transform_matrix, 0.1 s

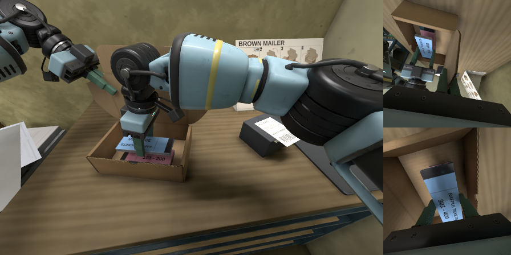R 506 124 73, 1 16 -99, -99 14 1, 55. L 612 218 185, -9 -70 -71, 99 -14 1, 3. Base. Head -1 40. Camera 236 -1 353, 77 -1 -64, -2 -100 0
right matrix: -0.137 -0.990 0.014 0.506 -0.977 0.137 0.163 0.124 -0.164 0.008 -0.986 0.073; gripper: 0.055
left matrix: 0.101 0.991 -0.092 0.612 0.699 -0.136 -0.702 0.218 -0.708 0.007 -0.707 0.185; gripper: 0.003
base: 0.000 0.000 0.000
head: -0.017 0.695

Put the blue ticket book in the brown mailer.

right matrix: -0.134 -0.991 0.015 0.506 -0.976 0.135 0.170 0.124 -0.170 0.008 -0.985 0.049; gripper: 0.046
left matrix: 0.101 0.991 -0.091 0.612 0.698 -0.136 -0.703 0.217 -0.709 0.007 -0.705 0.185; gripper: 0.000
head: -0.018 0.693
